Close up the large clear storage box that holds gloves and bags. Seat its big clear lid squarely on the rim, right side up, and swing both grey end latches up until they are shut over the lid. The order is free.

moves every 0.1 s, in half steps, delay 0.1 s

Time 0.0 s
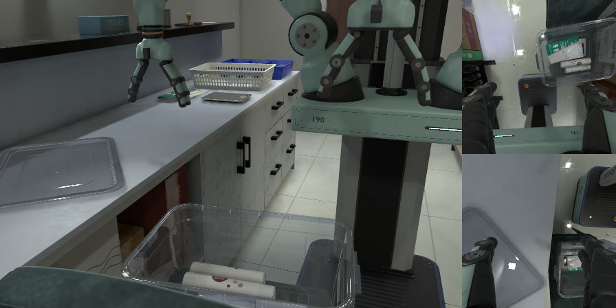C520 R447563552500600500593500463152t500408677i515590678m485590678e511433563 L569538439500600500407500537152t500592677i515409678m485409678e642427469

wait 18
R500500497
R494508483500508500500t500504500i500497500m500497500 Lt500496500i500504500m500504500
R487514468500514500500t500507500i500493500m500493500 Lt500493500i500508500m500508500
R482518455501516501500t500510500i500490500m500490500 Lt500490500i500510500m500510500
R481520451501518501500t500510500i500489500m500489500 Lt500489500i500510500m500510500
R480520448501518501500t500509500i500489500m500489500 Lt500490500i500510500m500510500
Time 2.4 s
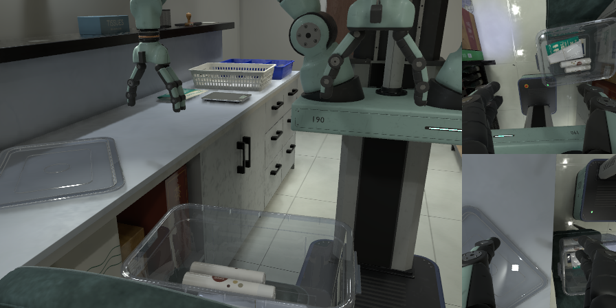C520 R445566546500600500590500456145t500415677i515583679m485583679e507435563 L569538439500600500407500537145t500585677i515417678m485417678e642427469

R479518450501516501500t500508500i500489500m500489500 Lt500492500i500511500m500511500
R478518448501516501500t500506499i500490499m500490499 Lt500494500i500511500m500511500
R479518447499518501500t500506499i500490499m500490499 Lt500495500i500511500m500511500
R480516448499518501500t500506500i500489500m500489500 Lt500494500i500511500m500511500
R482516449501516501500t500507500i500489500m500489500 Lt500493500i500511500m500511500
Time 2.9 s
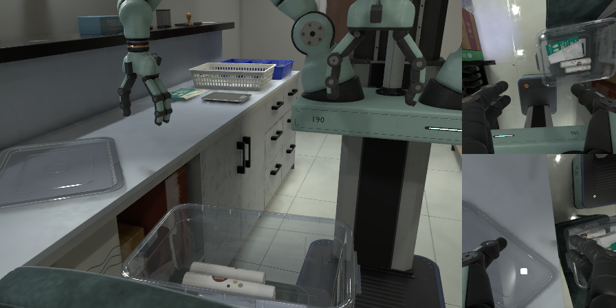C520 R439571532499600501581501442116t500427677i515567678m485567678e498441560 L569538439500600500407500537117t500572677i515433678m485433678e642427469

R480516448501516501500t500508500i500488500m500488500 Lt500492500i500511500m500511500
R479516447501518501500t500509500i500488500m500488500 Lt500492500i500511500m500511500
R478516448501518501500t500509500i500488498m500488498 Lt500491499i500512498m500512498
R478518448500516503500t500509500i500488493m500488493 Lt500491499i500512493m500512493
R480518448499516501500t500509500i500488488m500488488 Lt500491500i500512489m500512489
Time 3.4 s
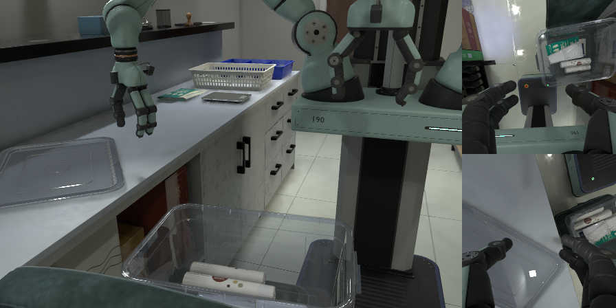C520 R433575518499600503571503429088t500439677i515550678m485550678e490448554 L569538439500600500407500537089t500561677i515450678m485450678e642427469

R480518448500516500500t500509500i500489484m500489484 Lt500491500i500511485m500511485
R480516448501518501500t500509497i500491488m500491488 Lt500490498i500510488m500510488
R480518448500518503500t500510492i500497493m500497493e475530474 Lt500489492i500503492m500503492
R479518450500516503500t500511487i500498498m500498498 Lt500489487i500503497m500503497
R479520450500516500500t500511485 Lt500489484i500501499m500501499
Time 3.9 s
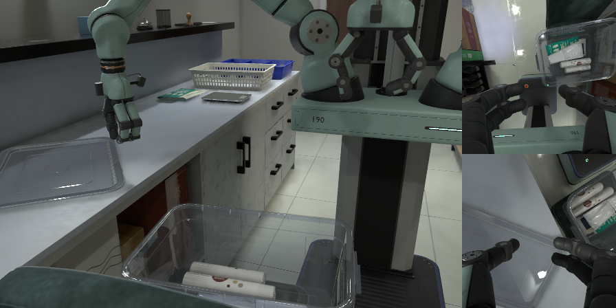C520 R428580504499600503558504419057t500453674i515533660m485533660e483455547 L569538438500600500407500537057t500546674i515467661m485467661e642427469

R479522450501518501500t500508492 Lt500492492i500501500m500501500
R482524449500518503500t500504502i500496499m500496499 Lt500497502i500504499m500504499
R482524449500516503500t500496504i500499500m500499500 Lt500504505i500501500m500501500
R481524454501516501500t500499497 Lt500501497
R481528454500516500500t500502495 Lt500498495
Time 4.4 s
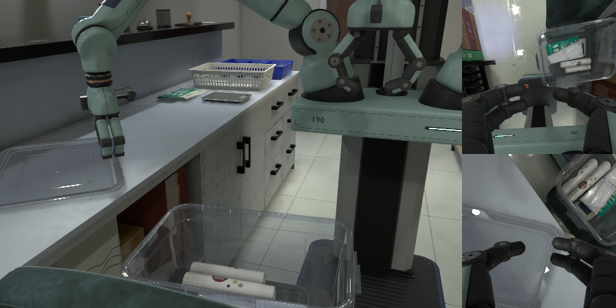C520 R422586491498600504545505411044t500464665i515531659m485531659e477465537 L569538439500600500407500537045t500536665i515469660m485469660e642427469

R482532455500516500500t500507495i500496499m500496499 Lt500493495i500504499m500504499
R483536457500514503500t500501498i500501500m500501500 Lt500499498i500499500m500499500
R485536461500510503500t500500499i500501500m500501500 Li500499500m500499500
R488534469t500500499i500503501m500503501 Lt500501499
R492526479
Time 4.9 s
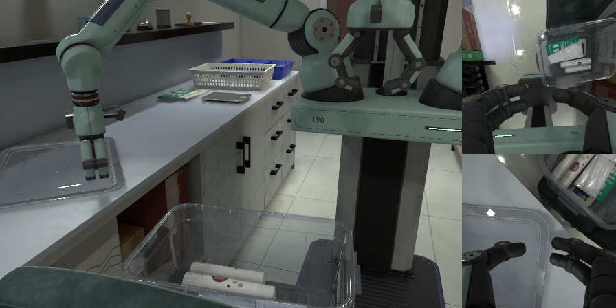C520 R418595479499600505533505406042t500466659i515531659m485531659e472476527 L569538438500600500407500537042t500534659i515469660m485469660e642427469

R496514490t500501500 Lt500499500
hold
hold
hold
R501516501t500505500i500497500m500497500
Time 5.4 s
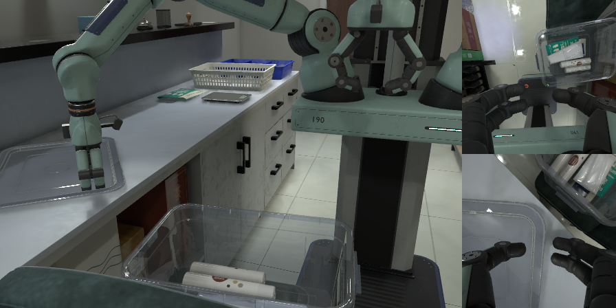C520 R416599477498600505532505406043t500467659i515532660m485532660e471480524 L569538439500600500407500537043t500534659i515469660m485469660e642427469

R501532501t500506500i500495500m500495500
R501538501
R500532500t500503500i500495500m500495500
R500522500t500502500i500495500m500495500
R500514500t500502500i500495500m500495500
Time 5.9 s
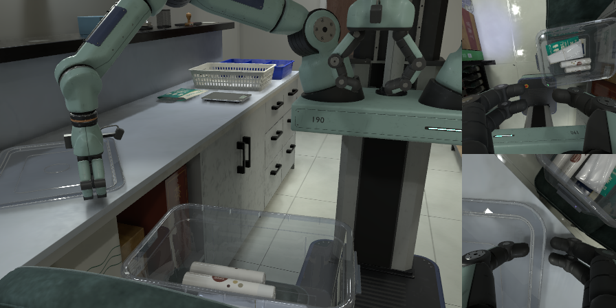C520 R417606477498600505532505406033t500472659i515527660m485527660e470484523 L569538439500600500407500537043t500534659i515469660m485469660e642427469

R500508500t500503500i500495500m500495500
Rt500503500i500495500m500495500
Rt500503500i500495500m500495500
Rt500498500i500499500m500499500
Rt500503498i500497498m500497498
Rt500507496i500494496m500494496
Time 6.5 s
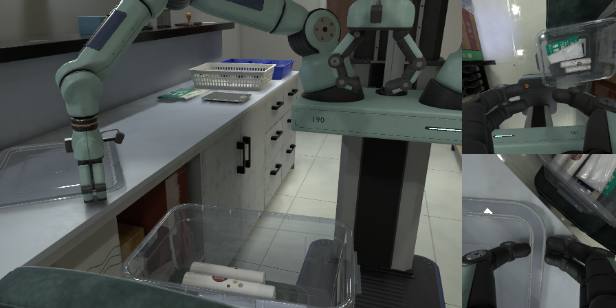C520 R416607477498600505532505406024t500474658i515521660m485521660e469485523 L569538439500600500407500537043t500534659i515469660m485469660e642427469

Rt500512495i500491496m500491496
R506500503
R527498509500494500500t500511496i500491497m500491497
R554496519500486500500i500490496e508464524
R581496528500478500500m500490496
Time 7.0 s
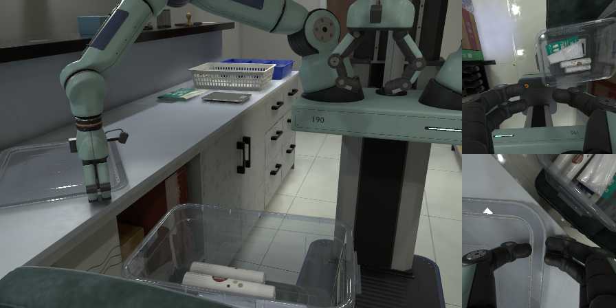C520 R420608478498600505535505407020t500477658i515520660m485519659e470483524 L569538438500600500407500537043t500534659i515469660m485469660e642427469

R597498532500474500500t500511495
R605498534500472500500
R607498536501472499500
R605498537501472499500
R604498536500472497500
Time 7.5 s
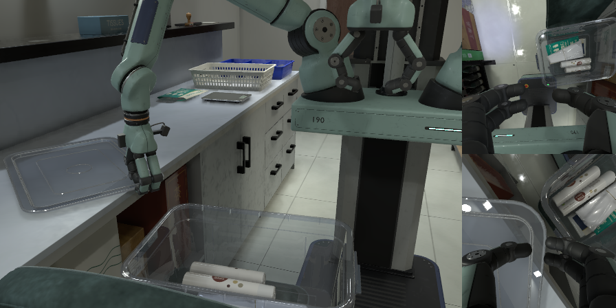C520 R446607487496600505557506418020t500477658i515519660m485519660e476468530 L569538439500600500407500537043t500534659i515469660m485469660e642427469

R607500536500470497500
R607500536501470499500e525462497
R607500536500472500500e525466491
R603498535500472500500
R594498532501474499500
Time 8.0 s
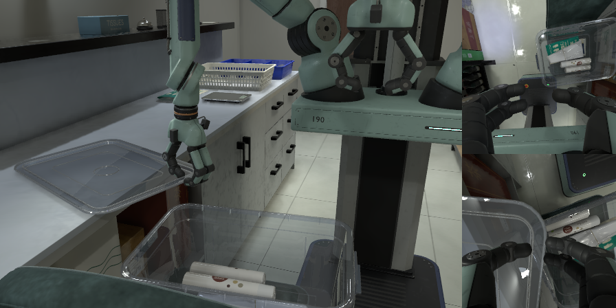C520 R474607497495600503576506436020t500476658i515520660m485519660e483457529 L569538439500600500407500537043t500534659i515469660m485469660e642427469

R583500526501478499500e521482478
R574502524501480499500
R568500524501482499500
R558500520499484499500t500507497i500493498m500494498
R533498512t500502499i500498499m500498499
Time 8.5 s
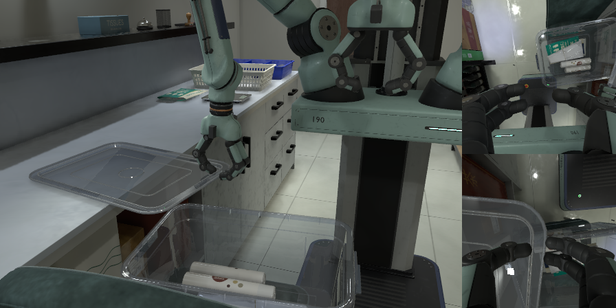C520 R495607504495600503587506451020t500476658i515520660m485519660e487453525 L569538439500600500407500537043t500534659i515469660m485469660e642427469

Rt500499500i500501500m500501500
hold
R500500500t500499499m500501499
Ri500501499
Rt500496500i500504500m500504500
Rt500495500i500506499m500506500
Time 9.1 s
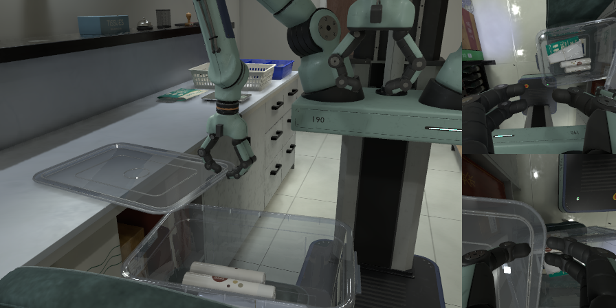C520 R498607504495600502588505454024t500474658i515521660m485521660e487453526 L569538439500600500407500537043t500534659i515469660m485469660e642427469

Rt500497500i500505500
Rt500502500i500501500m500501500
Rt500500501i500502500m500503500 L486510509
R500498500t500496500i500505500m500506500 L465526519501502501500
R500484500t500494500i500506500 L445538528
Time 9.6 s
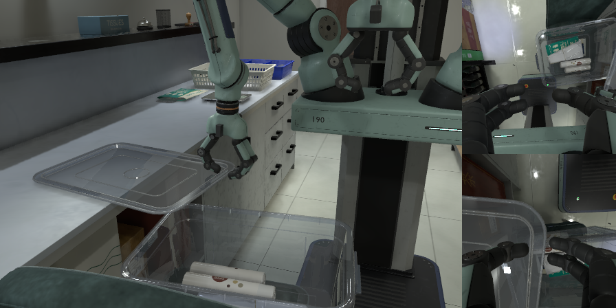C520 R498607504495600502588505454031t500472658i515526660m485526660e487453526 L569539439500600500407500537043t500534659i515469660m485469660e641427469

R499466501t500496500 L440542531500504503500
R483460506 L443540531
R462466511501500499500 L447534529
R447474515500500497500 L452532526501502501500
R441480515 L455530524
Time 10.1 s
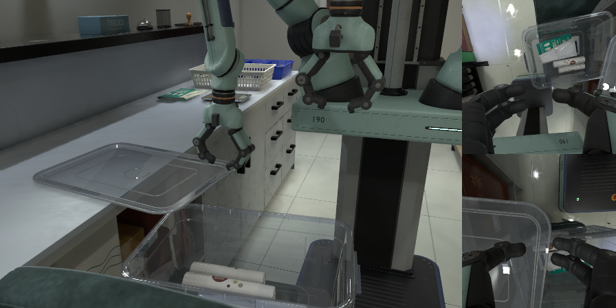C520 R494600506496600502588505454043t500467658i515532660m485532660e494445530 L554549447499600501408499539043t500534659i515469660m485469660e626432469

R440484520499500499500e497496547 L459528522500502503500
R437486520 L459526522500502503500
R428486523500500497500 L455530524
R420488523500500497500 L450532527500502503500
R411490526497500497500 L444536530500504503500
